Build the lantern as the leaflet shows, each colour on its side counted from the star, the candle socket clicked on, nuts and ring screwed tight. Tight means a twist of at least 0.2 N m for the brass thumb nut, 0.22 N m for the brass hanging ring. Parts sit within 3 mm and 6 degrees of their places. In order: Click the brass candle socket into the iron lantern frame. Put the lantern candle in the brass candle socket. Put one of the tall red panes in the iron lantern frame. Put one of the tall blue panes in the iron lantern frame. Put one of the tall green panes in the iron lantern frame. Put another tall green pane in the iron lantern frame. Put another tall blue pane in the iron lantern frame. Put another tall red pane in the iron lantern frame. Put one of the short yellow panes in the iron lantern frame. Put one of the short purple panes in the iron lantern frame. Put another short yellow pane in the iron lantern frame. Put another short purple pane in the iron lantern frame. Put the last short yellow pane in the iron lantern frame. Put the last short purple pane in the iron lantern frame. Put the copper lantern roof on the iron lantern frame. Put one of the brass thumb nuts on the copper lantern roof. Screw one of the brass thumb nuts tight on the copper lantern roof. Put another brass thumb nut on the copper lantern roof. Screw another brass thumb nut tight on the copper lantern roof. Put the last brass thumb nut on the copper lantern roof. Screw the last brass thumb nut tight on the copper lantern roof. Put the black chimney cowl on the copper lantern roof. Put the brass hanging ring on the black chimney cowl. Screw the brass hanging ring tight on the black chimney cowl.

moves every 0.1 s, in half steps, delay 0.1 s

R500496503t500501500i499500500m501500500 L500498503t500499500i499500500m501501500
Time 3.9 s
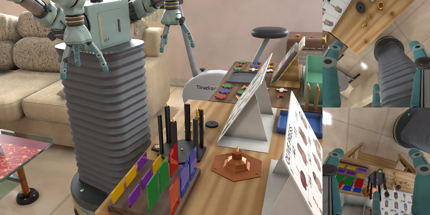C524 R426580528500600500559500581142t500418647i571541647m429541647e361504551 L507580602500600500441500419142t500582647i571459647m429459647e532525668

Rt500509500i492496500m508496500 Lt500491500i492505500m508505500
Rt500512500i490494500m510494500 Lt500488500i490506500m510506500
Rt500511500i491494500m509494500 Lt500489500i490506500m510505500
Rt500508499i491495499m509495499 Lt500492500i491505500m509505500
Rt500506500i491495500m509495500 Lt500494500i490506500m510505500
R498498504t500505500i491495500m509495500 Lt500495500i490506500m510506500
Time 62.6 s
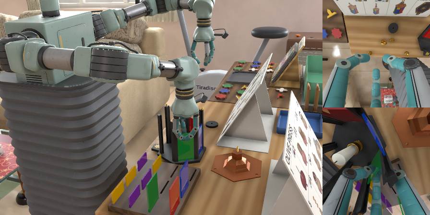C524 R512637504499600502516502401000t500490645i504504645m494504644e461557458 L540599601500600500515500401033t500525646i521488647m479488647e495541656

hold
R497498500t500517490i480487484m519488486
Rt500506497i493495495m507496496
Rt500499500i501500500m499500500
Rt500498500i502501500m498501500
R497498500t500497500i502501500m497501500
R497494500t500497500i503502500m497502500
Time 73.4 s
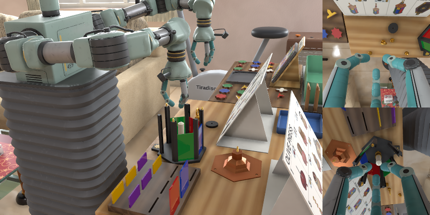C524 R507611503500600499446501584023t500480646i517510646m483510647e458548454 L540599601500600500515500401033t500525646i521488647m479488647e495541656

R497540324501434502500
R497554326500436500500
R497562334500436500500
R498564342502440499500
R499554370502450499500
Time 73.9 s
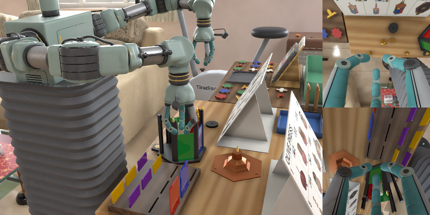C524 R507621470500600500415500553023t500480646i517510646m483510647e445551438 L540599601500600500515500401033t500524646i521488647m479488647e495541657

R497540401500462500500
R496522441
R496510471500488500500
R496502491500496500500
hold
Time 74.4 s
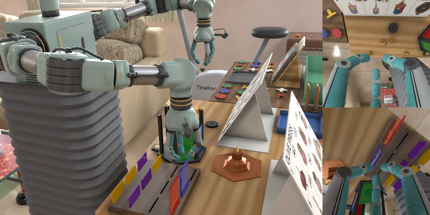C524 R507626457500600500407500538023t500480646i517510646m483510647e441554434 L540599601500600500515500401033t500525646i521488647m479488647e495541657

hold
R498516501
R497532502
R495548504
R497548502t500504500i497498500m504498500
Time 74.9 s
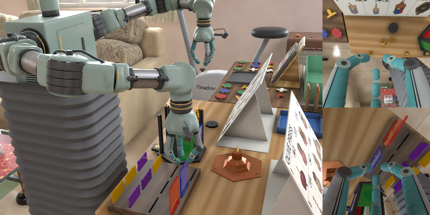C524 R507631457500600500407500538023t500480646i517510646m483510647e441557434 L540599601500600500515500401033t500525646i521488647m479488647e495541657

R496544501t500505500i496498500m505497500
R497536500
R496524501t500505500i496498500m505497500
Rt500505500i496498500m505497500
Ri496498500m505497500
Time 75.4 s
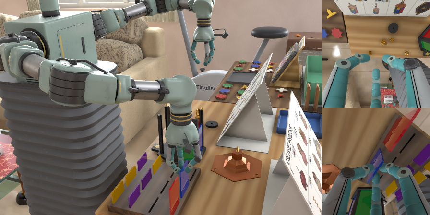C524 R507638457500600500407500538010t500488647i512507647m489506647e442561435 L540599601500600500515500401033t500525646i521488647m479488647e495541657

Ri496497500m505497499
R497498500500498500500t500499500i496497500m506496499
Ri495497500m501499499
Rt500506497i495497496m506496496
Rt500516492i485491489m516490488
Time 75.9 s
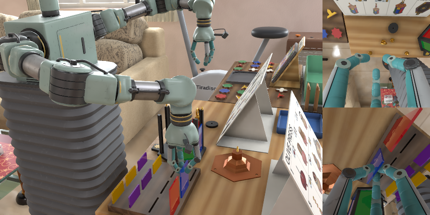C524 R507638457500600500407500537004t500487647i507505647m493505647e442561435 L540599601500600500515500401033t500525646i521488647m479488647e495541657

R497482500t500524486i477486480m526484479
R497454500t500524485i475484478m527483477
R496412505
R493372518i476484479m525483478
R488352544i475484478m526483476
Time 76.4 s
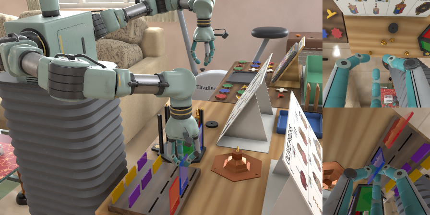C524 R507628458500600500407500537000t500490646i506504645m495504645e441555434 L540599601500600500515500401033t500525646i521488647m479488647e495541657

R480352581m526483477
R474364613e520428530
R469374634501500502500
R468386645
R464400653
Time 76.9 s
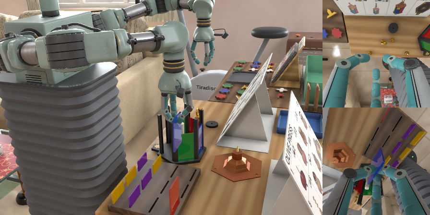C524 R503601479500600500407500537000t500490646i506504645m495504645e444539439 L540599601500600500515500401033t500525646i521488647m479488647e495541657

R461426663
R459454671
R460478676
R460492676503500500500
R465502652
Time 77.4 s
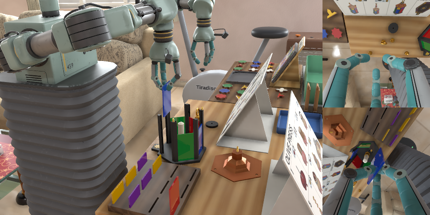C524 R495592516500600500407499537000t500490646i506504645m495504645e455533455 L540599601500600500515500401033t500525646i521488647m479488647e495541656

R471512613
R481516569
R488512534
hold
hold
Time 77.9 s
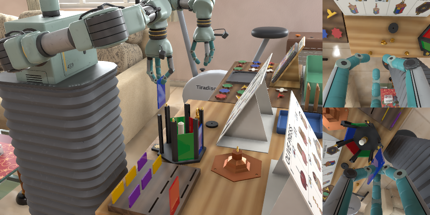C524 R492594528499600501407499537000t500490646i506504645m495504645e461536464 L540599601500600500515500401033t500525646i521488647m479488647e495541656

hold
hold
R498510497500498497500
R499524496499498496500
R499534496
R498538497
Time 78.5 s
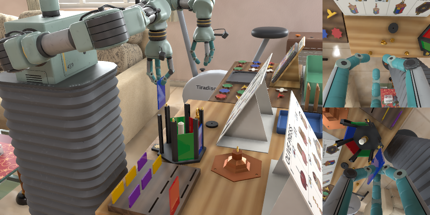C524 R493597528501600501407501536000t500490646i506504645m495504645e461537464 L540599601500600500515500401033t500525646i521488647m479488647e495541656

R496546498
R496560498
R497584500
R497606500
R497620500
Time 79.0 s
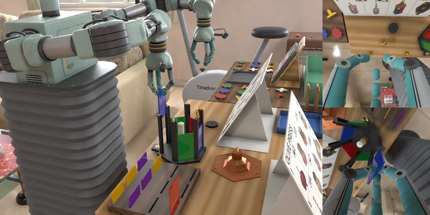C524 R493608528501600501407501536000t500490646i506504645m495504645e463547463 L540599601500600500515500401033t500525646i521488647m479488647e495541656

R496624498
R496616498
R496602498
R497578500
R497556500
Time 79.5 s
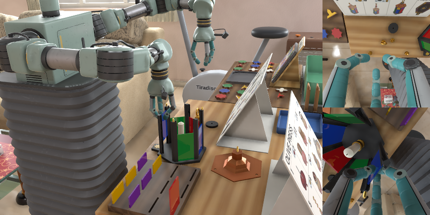C524 R493632528501600501407500536000t500490646i506504645m495504645e464562464 L540599601500600500515500401033t500525646i521488647m479488647e495541656

R497532500
hold
hold
hold
hold
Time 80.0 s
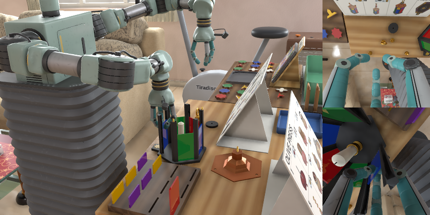C524 R493637528501600501407501536002t500489647i507505646m494505646e464565464 L540599601500600500515500401033t500525646i521488647m479488647e495541656

R497498500t500512494i486491491m514491490
R497500500t500501500i499500500m501500500
Rt500499500i501501500m499501500
Rt500497500i502501500m498501500
R497500500t500497499i503501499m497501499
R497494500t500493500i507503500m492503500
R497470500t500493500i507503501m492503501
R497440500t500496500i506503501m493503501
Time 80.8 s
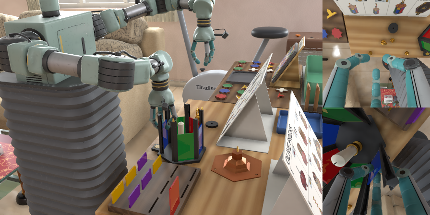C524 R493636528501600501407501536017t500481646i513508646m487508646e464564464 L540599601500600500515500401033t500525646i521488647m479488647e495541656

R498398497t500499500i504501501
R496368495t500499500i503501500m497501500
R499352481i502501500
R499358458
R503402413
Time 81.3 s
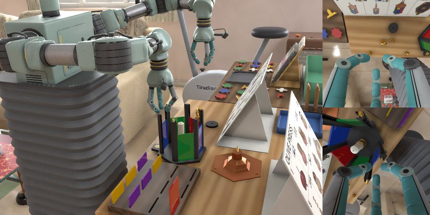C524 R493614526502600501407501536023t500480646i517510646m483510646e462548461 L540599601500600500515500401033t500525646i521488647m479488647e495541656

R505452372
R509498340
R509520327
R510532324498500501500
R508536328
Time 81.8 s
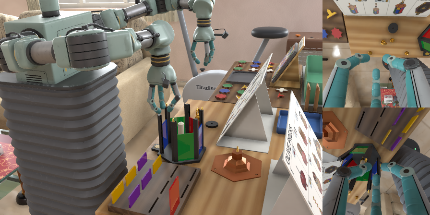C524 R495611497501600501407501536024t500480646i517510646m483510646e448545443 L540599601500600500515500401033t500525646i521488647m479488647e495541656

R508540328498502501500
R508542328
R509546327
R509546327
R509544332
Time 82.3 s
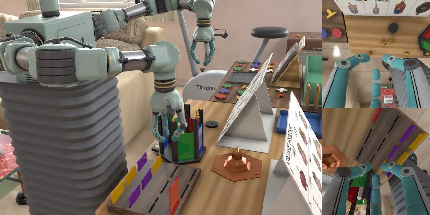C524 R497619463500600501407500537024t500480646i517510646m483510646e435549430 L540599601500600500515500401033t500525646i521488647m479488647e495541657

R506540342498502501500
R504532370
R502524402
R502514442
hold
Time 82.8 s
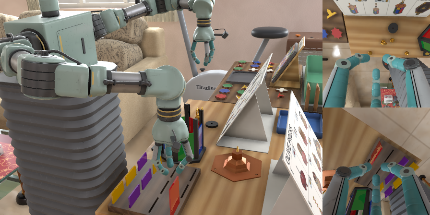C524 R499626437499600501407499538024t500480646i517510646m483510646e430553426 L540599601500600500515500401033t500525646i521488647m479488647e495541657

hold
hold
hold
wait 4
R497514502
R498532504
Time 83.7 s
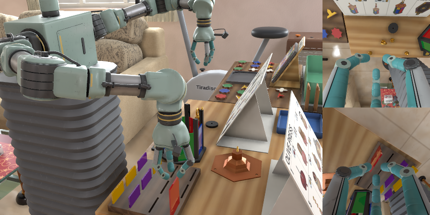C524 R499627437500600500407500538024t500480646i517510646m483510646e430554426 L540599601500600500515500401033t500525646i521488647m479488647e495541657

R496548505
R496552505t500503500i497498500m503498500
R497546502t500504500m504498500
R496536501t500504500i496498500m504498500
R497522500t500504500i496498500m504498500
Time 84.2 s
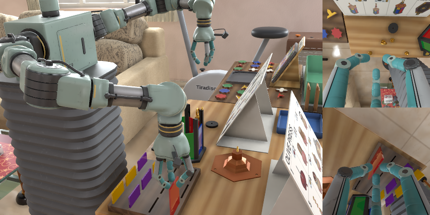C524 R499637437500600500407500538016t500484646i514508646m486508647e431559426 L540599601500600500515500401033t500525646i521488647m479488647e495541656

Rt500504500i496498500m504498500
Rt500504500i496497500m504497500
Rt500504500i496497500m504497500
Rt500504500i496497500m504497500
Rt500499500i496497500m505497500
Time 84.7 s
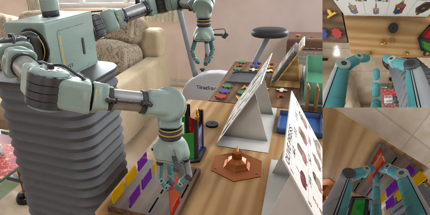C524 R499638437500600500407500538007t500488647i509506647m490506647e431560427 L540599601500600500515500401033t500525646i521488647m479488647e495541657

Ri500500499m506497500
Rt500506497i494496496m507496496
R497484500t500516492i483490488m517490487
R497456500t500524486i474485479m525485477
R496414505499498498500t500524485i473484477m527483475
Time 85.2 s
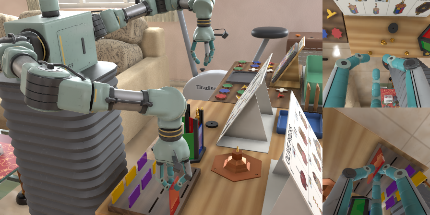C524 R499635437500600500407500538000t500490646i506504645m495504646e431559426 L540599601500600500515500401033t500525646i521488647m479488647e495541657

R497372512500494500500m526484476
R496356542500482500500
R493364585500464500500
R489388627500446500500
R489406654500436503500
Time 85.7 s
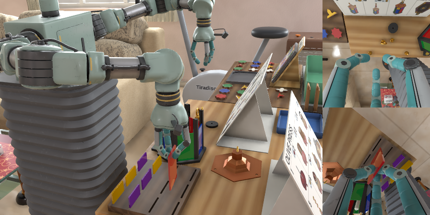C524 R498610451500600500402500518000t500490646i506504645m495504646e431544427 L540599601500600500515500401033t500525646i521488647m479488647e495541657

R489418664500430503500
R488422670500428503500
R487426671501428502500
R487428671501428502500
R487440671501428502500
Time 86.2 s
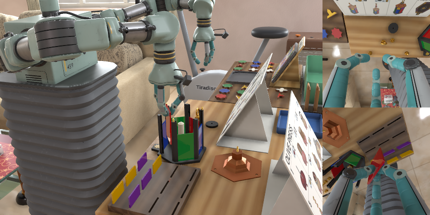C524 R497597481499600499403499475000t500490646i506504645m495504646e441533439 L540599601500600500515500401033t500525646i521488647m479488647e495541656

R487458671503428500500
R488482650503438500500
R490502614503454500500
R492512570501472502500
hold
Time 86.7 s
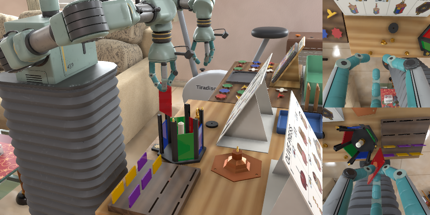C524 R495593509499600499420499440000t500490646i506504645m495504646e452529453 L540599601500600500515500401033t500524646i521488647m479488647e495541656

R495504511
hold
R497498500502500499500
R497498500
hold
